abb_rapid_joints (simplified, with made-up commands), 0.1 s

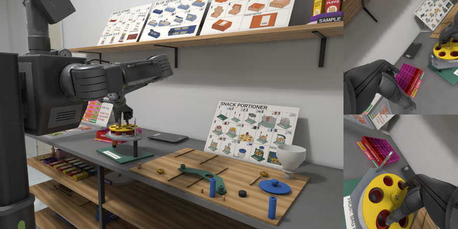R joints 100 12 -110 103 57 -67 88, 505 54 162, 0 -5 -100, 97 24 -1, 53, tips 13 -5 105, 13 84 106, 5 37 60, -8 34 52, -18 34 47. L joints 120 76 -104 108 96 -66 11, 503 322 331, 0 0 -100, -92 39 0, 54, tips 13 6 104, 12 -85 105, 5 -36 62, -8 -34 55, -18 -32 50. Torso joints 752. Base. Camera -448 -795 420, 85 50 -16, 51 -86 1
T_ROB_R: MoveAbsJ [100.2,12.1,-110.3,103.1,56.5,-67.3,88.4], v10, fine, tool0;
T_ROB_R: g_MoveTo 52.7;
T_ROB_R: Set_thumb [12.7,-5.0,104.9];
T_ROB_R: Set_index [13.1,83.9,105.5];
T_ROB_R: Set_middle [5.2,36.6,60.0];
T_ROB_R: Set_ring [-8.5,34.5,52.3];
T_ROB_R: Set_little [-18.3,33.8,47.3];
T_ROB_L: MoveAbsJ [120.5,75.5,-103.7,108.1,95.5,-66.3,10.5], v10, fine, tool0;
T_ROB_L: g_MoveTo 54.2;
T_ROB_L: Set_thumb [12.8,6.1,104.4];
T_ROB_L: Set_index [12.3,-85.0,105.1];
T_ROB_L: Set_middle [5.3,-36.4,61.9];
T_ROB_L: Set_ring [-8.2,-33.9,55.3];
T_ROB_L: Set_little [-17.6,-32.4,50.1];
Set_torso [752.1];
Set_base [0.0,0.0,0.0];

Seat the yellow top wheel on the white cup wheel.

T_ROB_R: MoveAbsJ [100.4,11.9,-110.7,103.0,56.7,-67.0,88.6], v20, fine, tool0;
T_ROB_R: g_MoveTo 52.8;
T_ROB_R: Set_thumb [13.1,-4.8,104.9];
T_ROB_R: Set_index [13.2,83.8,105.7];
T_ROB_R: Set_middle [5.2,36.7,61.3];
T_ROB_R: Set_ring [-8.5,34.2,54.0];
T_ROB_R: Set_little [-17.7,33.4,48.3];
T_ROB_L: MoveAbsJ [120.4,75.6,-103.7,108.2,95.4,-66.2,10.5], v10, fine, tool0;
T_ROB_L: g_MoveTo 54.5;
T_ROB_L: Set_thumb [12.8,6.2,104.4];
T_ROB_L: Set_index [12.4,-85.0,105.2];
T_ROB_L: Set_middle [5.3,-36.4,61.3];
T_ROB_L: Set_ring [-8.2,-34.0,55.4];
T_ROB_L: Set_little [-17.9,-32.9,49.6];
Set_base [0.0,0.1,0.0];
